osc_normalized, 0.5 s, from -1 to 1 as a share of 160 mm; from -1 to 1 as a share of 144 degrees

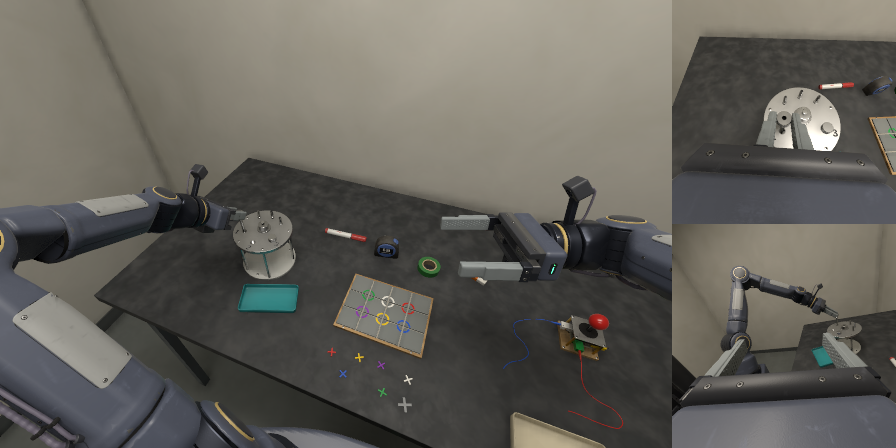R 400 -58 380, -22 97 -7, 95 20 -23, 110. L 533 438 194, 75 -16 -65, -21 -98 0, 21. Camera 51 25 721, 69 21 -70, 29 -96 0

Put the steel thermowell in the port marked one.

[0.000, 0.000, 0.000, 0.000, 0.000, 0.000, -1.00, -0.005, 0.001, -0.248, 0.000, 0.000, 0.000, 1.00]
